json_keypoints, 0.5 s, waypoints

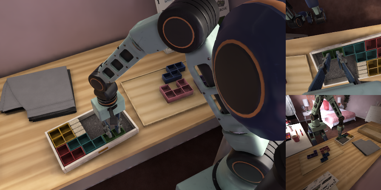R 416 234 58, 0 0 -100, -10 99 0, 24. Camera -118 366 876, 59 -29 -76, -45 -89 -2
{"arm": {"points": [415.9, 233.5, 178.4, 418.3, 211.9, 58.3, 413.8, 255.6, 58.4]}}

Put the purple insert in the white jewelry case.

{"arm": {"points": [422.9, 195.5, 236.0, 422.9, 173.9, 116.0, 424.1, 217.9, 116.1]}}
